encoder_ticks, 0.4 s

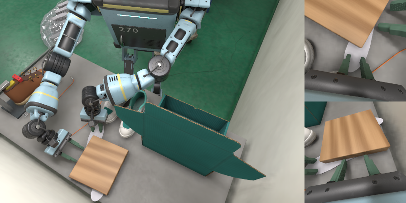R joints 77 20 -32 40 -97 74 -78, 674 -207 846, 21 70 -68, 96 -28 0, 50. L joints 92 -18 -89 48 54 -77 71, 546 -150 838, 31 0 -95, 2 -100 0, 28. Torso joints 448. Base. Camera 878 130 1747, -50 -3 -87, -11 99 3
2922,2278,1679,2500,944,2894,1161,50,3097,1838,1035,2592,2665,1176,2859,28,448,0,0,2048

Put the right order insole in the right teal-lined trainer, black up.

2952,2223,1661,2438,932,2861,1157,50,3091,1836,1033,2582,2666,1184,2855,28,447,0,0,2048
